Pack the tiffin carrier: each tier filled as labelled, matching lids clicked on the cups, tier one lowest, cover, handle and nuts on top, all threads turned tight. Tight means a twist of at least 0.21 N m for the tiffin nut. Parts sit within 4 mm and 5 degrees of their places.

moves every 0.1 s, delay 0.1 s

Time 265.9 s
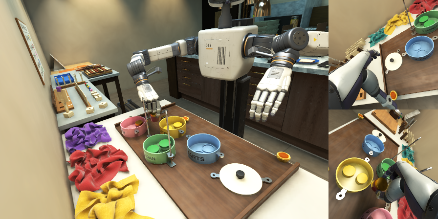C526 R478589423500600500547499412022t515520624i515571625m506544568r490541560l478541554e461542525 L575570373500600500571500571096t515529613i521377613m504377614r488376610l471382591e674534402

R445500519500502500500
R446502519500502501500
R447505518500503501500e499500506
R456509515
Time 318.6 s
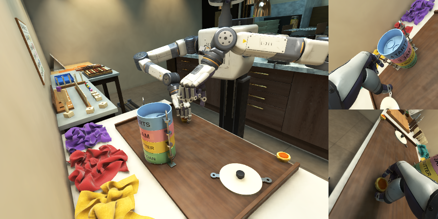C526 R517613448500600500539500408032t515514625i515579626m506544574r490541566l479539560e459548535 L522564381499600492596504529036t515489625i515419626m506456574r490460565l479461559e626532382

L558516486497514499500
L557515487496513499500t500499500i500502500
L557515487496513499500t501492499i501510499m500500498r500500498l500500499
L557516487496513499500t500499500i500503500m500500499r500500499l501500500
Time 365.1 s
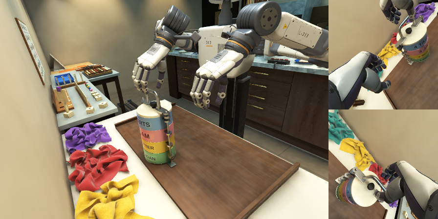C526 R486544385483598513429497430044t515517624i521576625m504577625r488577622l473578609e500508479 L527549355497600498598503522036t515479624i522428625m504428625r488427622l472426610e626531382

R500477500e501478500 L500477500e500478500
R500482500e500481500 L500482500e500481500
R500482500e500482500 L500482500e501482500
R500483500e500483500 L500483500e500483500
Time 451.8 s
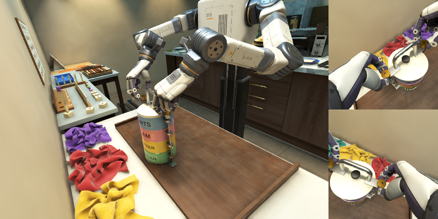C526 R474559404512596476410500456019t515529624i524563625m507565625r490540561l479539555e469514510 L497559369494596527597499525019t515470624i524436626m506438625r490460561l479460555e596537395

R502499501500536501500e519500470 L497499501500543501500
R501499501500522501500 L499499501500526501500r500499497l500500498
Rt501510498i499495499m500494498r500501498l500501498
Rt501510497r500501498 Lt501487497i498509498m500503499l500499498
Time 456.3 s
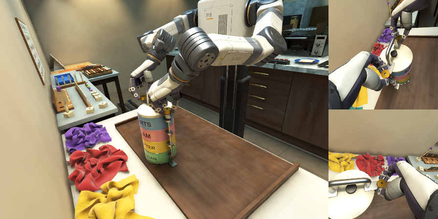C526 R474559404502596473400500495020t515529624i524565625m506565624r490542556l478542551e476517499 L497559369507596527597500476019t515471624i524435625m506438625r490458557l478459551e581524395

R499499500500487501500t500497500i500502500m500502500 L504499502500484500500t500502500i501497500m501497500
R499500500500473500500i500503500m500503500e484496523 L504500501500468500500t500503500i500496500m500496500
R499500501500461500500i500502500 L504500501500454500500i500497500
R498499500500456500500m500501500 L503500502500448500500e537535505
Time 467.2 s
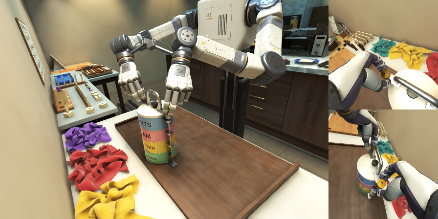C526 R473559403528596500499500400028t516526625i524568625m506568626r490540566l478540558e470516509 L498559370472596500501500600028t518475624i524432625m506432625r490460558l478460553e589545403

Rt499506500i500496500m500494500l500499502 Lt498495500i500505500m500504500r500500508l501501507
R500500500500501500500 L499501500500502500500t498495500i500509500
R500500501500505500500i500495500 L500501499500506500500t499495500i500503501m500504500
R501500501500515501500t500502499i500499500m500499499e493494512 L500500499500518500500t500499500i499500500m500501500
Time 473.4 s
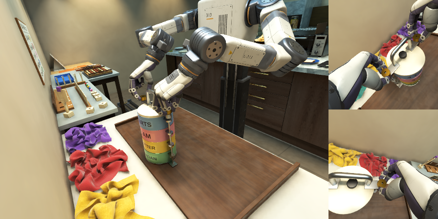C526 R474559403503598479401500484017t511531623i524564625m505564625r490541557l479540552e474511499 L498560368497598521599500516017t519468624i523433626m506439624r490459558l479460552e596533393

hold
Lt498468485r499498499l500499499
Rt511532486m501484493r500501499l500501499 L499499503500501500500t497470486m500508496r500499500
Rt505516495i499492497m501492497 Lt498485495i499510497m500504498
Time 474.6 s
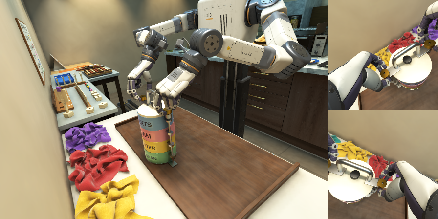C526 R474560404511598483416500446027t511526624i524568625m505568625r490541557l478541552e470511505 L498560370489598518585500553026t518473624i523430626m506434624r490459556l478460552e600536393

R498499499499459499500 L500500501500458500500m500502499
R498499499499471499500i501501500m501500500r500499505l500500502 L500500501500471500500
R499499499499485500500 L500500501500485500500m500503499
Rr500500504l500500502 L501500500
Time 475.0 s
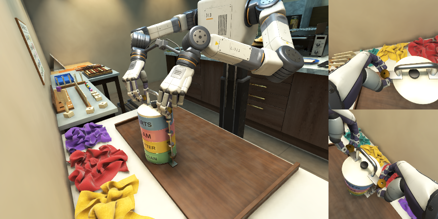C526 R473559404518598490450500413028t514525624i523568625m506568625r490540562l478540556e466511513 L498560370482598510549500587025t518473624i523431626m506434624r490459556l478460552e598540396

Rr500500502
Rr500500502l500500502
Rt501505500i500494500m500495500l501499503 Lt497497501i501505500m501498502r500501510l501501508
Rt501509500i500491500 L500500500500501500500m501497502
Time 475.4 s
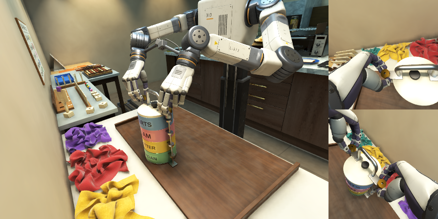C526 R474559404518598490452500412028t514525624i524569625m506568625r490540565l478540558e466511513 L498560370482598510548500588025t518473624i523431626m506435624r490459557l478460552e597540396

R500500500501502500500i500496500 L500500500500502500500i500506499
R501500500501503500500t500499500i499500500m500499500 L501500500500503500500t499500500i500502499m500501500
R501501500500505500500t502513496i498493498m500493497r500501498l500500499 L501500500500505500500t501486495i499509497m500507497r500500499l500500499
R501501500500513500500t503526490i497486495m499487494r500500497l500500497 L500500500500513500500t503473489i498515495m499514494r500500497l500500497e507495495
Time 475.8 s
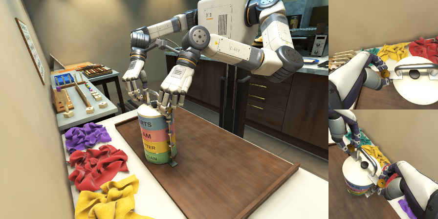C526 R473559404518598490449500414022t514528624i524566626m506565626r490540566l479539560e466511513 L498560370482598511551500586023t516471625i524433626m506433625r490460566l479461560e598540396

R501500501500521500500t504529489i498485495m499486494l501500497 L499500499500521500500t503465484i497520493m499517493l501500497
R501500501500525500500t504524491i498488495m499489495r500500497e504497490 L499499499500526500500t502471488i497518494m499513495r500500497
R501500501500527500500t506527490i498485495m500486494r500500497l501501497 L499499498500527500500t501476491i497515496m500510497r500500497l501499498
R500500501500527500500t509529488i497484494m500483493 L499499499500527500500t499473488i497517494m500510496l501500498
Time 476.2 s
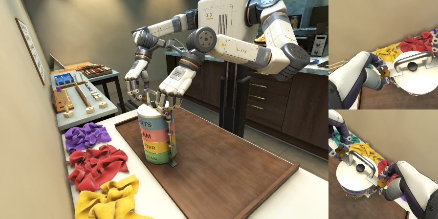C526 R474560404515598485428500430018t511531623i524563625m506565625r490540563l479539557e467511511 L498560370486598515572500569017t519468624i525435625m505437624r490460563l479461557e600538394

R500500501500527500500t510533486i497482494m500482492r500500497 L499499500500527501500t498469486i497519494m501511496r500500497l500500498
R500500501500527500500i497483494r500500497l500500498 L499499500500527501500t496468485i497520493r500500497l500500498
R501500501500526500500t511533485l500500498e511498480 L499499501500526500500t494468485l500500498
R500500501500520500500t512533485m498482492r500501497l500500498 L498499501500521500500r500499497l500499498
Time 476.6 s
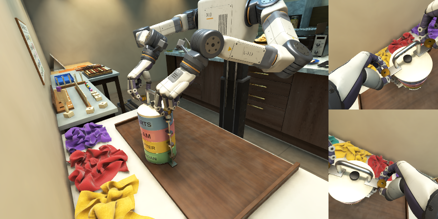C526 R474560404509598481408500460017t510531623i524562625m507564625r490540559l479540554e470511505 L498560369491598519592500540016t522467624i525434626m505438623r490460559l479460554e601535393

R500500501500514500500 L499499502500514500500t493469485l500499498
R500500501500510500500 L499499502501510500500
R500500500500509500500t513533485r499501499l500501499 L499499502501510500500
R500500500500509500500 L499499502500510500500t492469485r499499499l500499499
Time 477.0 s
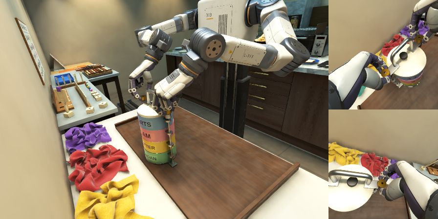C526 R474560404505598480402500478017t510531623i524562625m507564625r490541557l479540552e473510501 L498560369495598520597500523016t521467624i525434626m505438624r491459557l479459552e598533392

R500500500500509500500 L500499502500509500500
Rt515533485r500502499l500501499 L500499502500506499500
Lt492469485r500498499
R499500501500501500500
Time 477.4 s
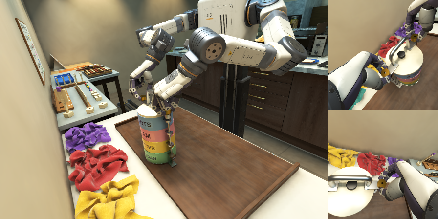C526 R474560404503598479401500487017t510531623i524562625m506564625r490542556l478542551e475511498 L498560369497598521599500514016t520467624i525434626m505438624r490458556l478458551e596532393

hold
R500500500 L500500500500500500500
Lt491469485
Rt514534484i496482493
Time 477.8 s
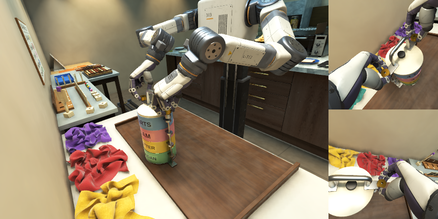C526 R474560404503598479401500487018t512531623i524563625m506564625r490543556l478542551e475511498 L498560369497598520599500514017t520467624i525434626m505437624r490457556l478458551e596532393

hold
hold
R500500499500500500500t508520493i498489496m499490496 L500500502t494482494i498512497m501506498
R500500499500498500500t500502500i500499500m500499500 L500499503t500498500i500501500m500501500
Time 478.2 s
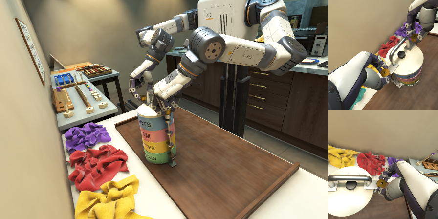C526 R474560404503598479401500487018t513530624i523563625m506563625r490543556l478542551e475511498 L498560369497598520599500514017t519468624i525434626m505437624r490457556l478458551e596532393

R500500499500496500500t499498500i501502500m500502500 Lt500502500i500498500m500498500
R500500500500493500500t500497500i501504500m501505500 L500500503501499499500t500504500i500496500m500497500
R500500500500480500500t500497500i500504500 L500500503501493500500m500497499
R499500501500466500500i500503500m500503500 L501500501500488500500i500498500
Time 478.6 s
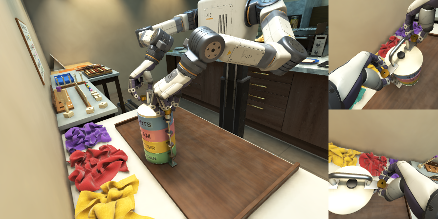C526 R474560404504598480402500479024t512527624i524566625m506567625r490543556l478542551e475511499 L498560369497598521599500516024t519471624i525431626m505433625r490457556l478458551e596532393

R498500501500456500500t500498500e480498534 L501500500500484500500
R498500500499453500500t502499500r500499502l500499501 L501500500500483500500
R498500499499456500500r500498506l501498505 L500500500500484500500
R498499499499463500500t502500500r500498505l500498504 L501500500500487500500
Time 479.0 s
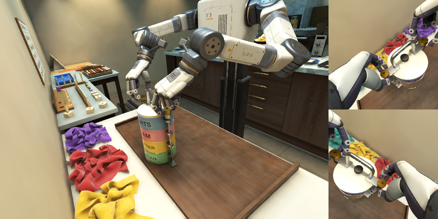C526 R474560404514598486429500429028t513525624i524568625m506568625r490542557l478541551e468510509 L498559370492598520593500536026t519472624i525430626m505432624r490457556l478458551e599534393

R499499499499477500500r500497505l501498506 L501501500500492500500
Ri499500500r500498504
Rt501500500l501500504 L500500500
Rl500500502
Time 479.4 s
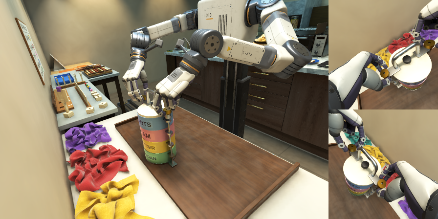C526 R473559404518598489451500413028t514525624i524568625m506569625r490539563l479539558e466511513 L498560370490598519589500545026t519472624i525430626m505432624r490457556l478458551e600536393

Rr500501501
Rt500509500i500495500m500495500r500501502l500500501 Lt496496500i498507499m502508501r500503510l501503509
R500500500501501500500
R500501501501502499500t500504500i500495500 Lm501497501r500502509
R500500500500503500500t500501500i500499500m500499500 L500500501500500499500t499495499i499503499m500502499
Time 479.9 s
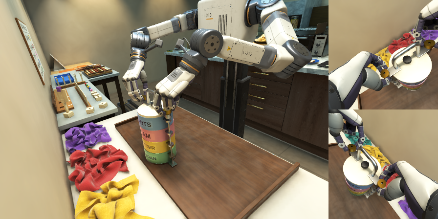C526 R473560404518598490450500413022t515528625i523566626m506565625r490540566l478539559e466511513 L498560369490598519589500545021t517471624i524433626m506435625r490460563l479461557e600536393

R500501501500508500500t502514496i499493498m500494498r500500499l501500499e500496499 Lt501481493i499509497m499508496r500500499l500499498
R501500501500516500500t503528490i498486495m500488495r500500497l501500497 L500500500t503475490i498513496m499514495r500500497l501500497
R501500501500523500500t505536484i497481493m499483492 Lt503476491
R501500500500527500500r500500497 Lr500500497l501500497
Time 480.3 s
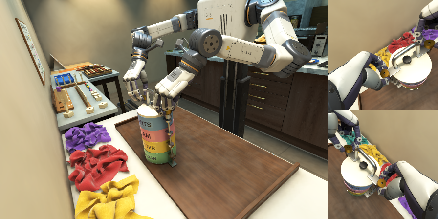C526 R473560404517598488441500419019t514530624i524565626m506565625r490540565l479539559e466510513 L498560370491598519589500545019t516468624i524434625m505435625r490460564l479461558e600535393

R500500500500527500500t508534485i497481493m499482492r500500497l501500497 Li498513496r500500497
R500500501501528500500t511534485m499481491 Ll500500497
R499500501501524500500t513534485r500500497 L499500499r500500497l500500498
R499500501500518500500t514534485r500500497l500500498e506497488
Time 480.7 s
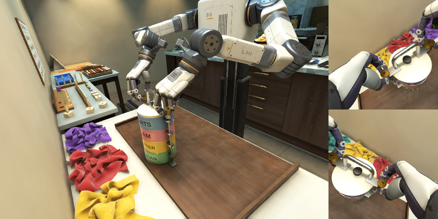C526 R474560404512598483417500444017t508532623i524563625m506565625r490540561l479539555e469511508 L498560370491598519589500545018t516468624i524435625m505436625r490460561l479461555e600535393

R499500501500512500500 Lr500499497l500499498
R500500500500510500500t515534484m501483492r500501498l500500498 Lt503473489i497514496m501512495
R500500499500509500500i496480492m501487494l500501498 Lt503476491i497512496m501510496
R500500499500509500500 Lr499499498l500499499
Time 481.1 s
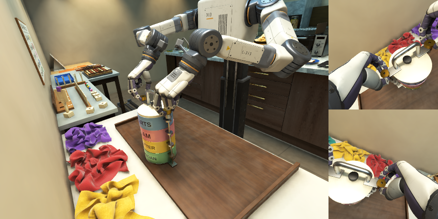C526 R474560404508598481408501462015t509532623i525563626m504561624r491540558l479539553e471510504 L498560369491598518589500545018t516469624i524435625m505436624r490459558l479460552e600535393

R500500499500509500500t516534484r499501499
R500500498500509500500
R500500498500510500500t517533484i494479491r499501499l500501499 Lr500498499l500499499
R500500498500510500500
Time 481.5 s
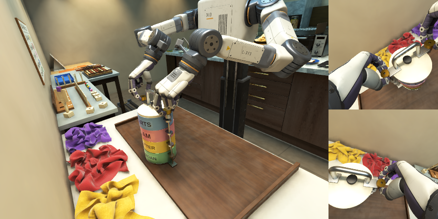C526 R474560404506598480404500473014t508533623i526563625m505561624r490541557l479540552e473511502 L498560369491598518589500545018t516469624i524435625m506436624r490458556l478459551e600535393

R500500498500510500500t518532485m501488495r500501499
R500500499500509500500t519533485r500502499l500501500
R500500499500507500500t519534484
hold
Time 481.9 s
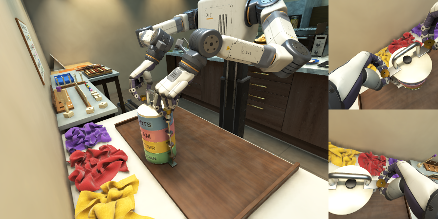C526 R474560404504598480401500485015t509532623i525564626m506561624r490542556l478541551e475511499 L498560369491598518589500545018t516469624i524435625m506436624r490457556l478458551e600535393

R500500498500502500500
Rt518534484
hold
R500500500500500500500
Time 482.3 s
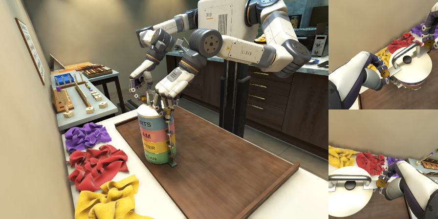C526 R474560404503598480401500488016t511532624i525564626m506561624r490543556l478542551e476511498 L498560369491598518589500545018t516469624i524435625m506436624r490457556l478458551e600535393

Rt519534483
R500500499
Ri495476490m499490496
Rt513530487i496479492m499493497
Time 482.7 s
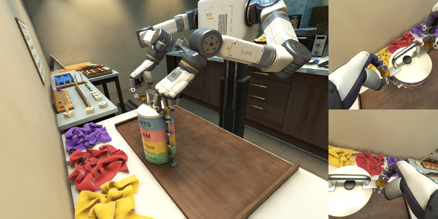C526 R473560405502598481401500488016t515531624i524565626m506559623r490543556l478542551e475511498 L497560369491598518589500545018t516469624i524435625m506436624r490457556l478458551e600535393

R500500497t505513496i499491498m500497499
R501500496499499500500t498500500i502500500m501502500
R501500496499497499500t498498500i501502500m501504501
R502500496499493499500t498496500i500504500m501506500 Lt504474490i498513496m500511496
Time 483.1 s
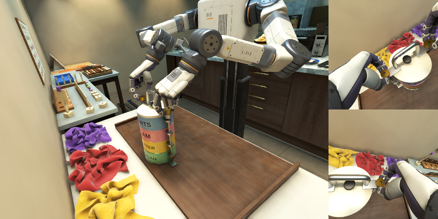C526 R473560405502598480401500488018t516530624i524566626m505559624r490543556l478542551e475511498 L497560369491598518589500545018t517469624i524435625m506436624r490457556l478458551e600535393

R502500497500481499500t499494500i500504500m501508501r500498503l501498502 Lt504471487i498515495m500513494
R501500497500467500500t500495500i500503499m501509501r500497504l500499503 Lt504468485i498517494m499514494
R500500497500455499500t500498500m501507502r500498507l501498506e481498531 Lt504466484m499515493
R499500499499451499500i499499499m501504501l500500504 Li497517494
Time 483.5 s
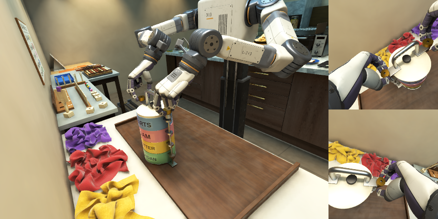C526 R473560404507598481406500466030t514525624i524572626m506568625r490541558l478541553e472511503 L498560369491598519589500545018t518468624i525435625m506437624r490457556l478458551e600535393

R499500500499454499500r500499503 Lm501514494
R499500499499459500500i499498500r500500502l500500502
R499500499499474500500m500498500r500500502e496498508
R499500500499488500500i500499500r500500502
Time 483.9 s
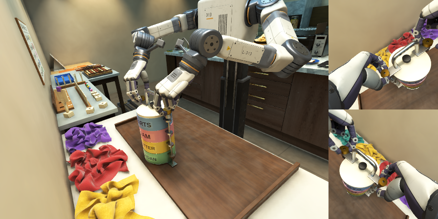C526 R473560404517598489442501418032t515525624i523571625m507573626r490540563l478540557e467511512 L498560369491598518589500545017t518468624i525435625m506437624r490457556l478458551e600535393

Ri500498500m499497500r500500502l500500501
Rm499497499
R500500500m499496499
R499500500t500509500i500501500m500498499l501499501
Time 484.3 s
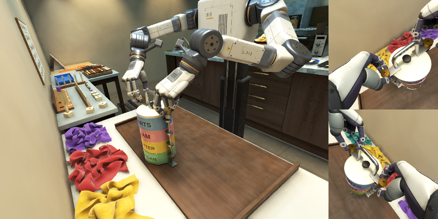C526 R473560404518598490451500413031t515525624i523570625m506572626r490540566l478540559e466510513 L498560369491598519589500545017t518468624i525435625m506437624r490457556l478458551e600535393

R497500499t501506499i500497500m500496499
R496500498500501500500t502517495i499491498m500490497r500500497l501500499
R497500498500503500500t503525489i498485496m499485494l501500497
R498500499500507500500t503526489
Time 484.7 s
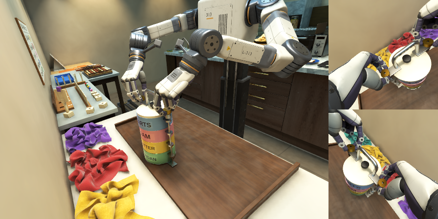C526 R472560403518598490451500413021t515531624i523566625m506567625r490540565l479539559e466510513 L498560369491598518589500545017t518468624i525435625m506437624r490457556l478458551e600535393

R499499500500514500500t503527488i499488496m500488495r500500497l501500498
R500499500500521500500t502526489i499487496m500487495r500500497l500500498 Lt502468486m500513495
R500499501500525500500t501520493i499490497m500489496l500500498 Lt500476491i496513496m500509497
R500499501500526500500t501521492i498490497m500487495r500500497l500500498 Lt500477491
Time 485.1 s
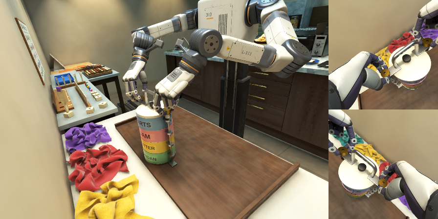C526 R473560403516598486434500425018t515533623i524564624m506567625r490540561l479540555e467511511 L498560369491598519589500545017t518468624i525435625m506437624r490457556l478458551e600535393

R499500501500526500500t504524490i498489496m500485494l500501498e506497487
R499500501501527500500t506528488i498488496m499483493r500501497l500501498 Lt501475490m500510496
R499500502501527500500t508529487i498487496m498481493l500501498 Lt502471488i497516495m500512495
R498500502501525501500i498488496m498481492r500501498l500501498 Lt502469486i497518494m500513494
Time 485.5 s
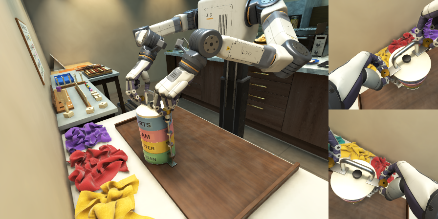C526 R473560402511598482412501452017t511534622i524562624m507569625r490540558l479540553e470510506 L497560369491598518589500545018t518468624i524434625m506437625r490457556l478458551e600535393

R498500503501519501500t510529487m498480491r500501498 Lt502467485i497519493m500514494
R500500501500500500500 L500499501500500500500
Rt513529487i498491497m498479491r500501499l500501499 Lt502468485
hold
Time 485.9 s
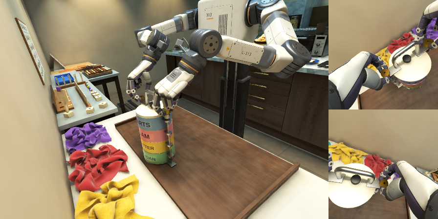C526 R473560402508598480407500464016t509533622i523561624m506569625r490541556l478541551e473511502 L497560369491598519590500545017t518467624i525434625m506436625r490457556l478458551e600535393

hold
Rt512530486i498490496r499502499
Rt512529488i498491497m500481492r499501500 Lt502469486i496518494
R498500503t506514496i499496499m500490497 Lt501485495i498509498m500507498
